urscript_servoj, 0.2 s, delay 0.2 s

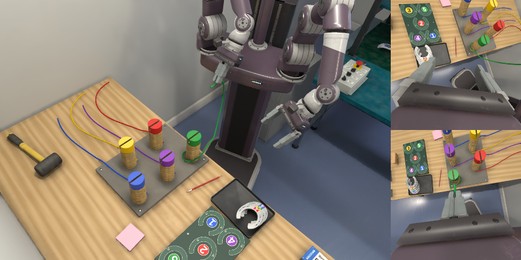R joints -51 -8 11 137 130 -39 110, 310 -54 1182, 49 -16 -86, -33 -94 -2, 4. L joints 24 12 19 113 58 46 66, 437 208 1139, 33 -52 -79, -73 -67 14, 94. Torso joints 820. Base. Camera 1209 225 1941, -62 -24 -75, -42 91 5
servoj([-0.8825, -0.1483, 0.1945, 2.3924, 2.2721, -0.6824, 1.9140]) # right
rq_move(244) # right
servoj([0.4167, 0.2159, 0.3356, 1.9697, 1.0036, 0.8035, 1.1592]) # left
rq_move(0) # left
set_torso([0.820])
set_base([0.000, 0.000, 0.0000])

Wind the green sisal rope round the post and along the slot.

servoj([-0.4435, -0.2771, 0.2353, 2.5515, 2.1130, -0.4266, 1.7078]) # right
rq_move(255) # right
servoj([0.4162, 0.2100, 0.3280, 1.9710, 0.9946, 0.8084, 1.1734]) # left
set_torso([0.816])
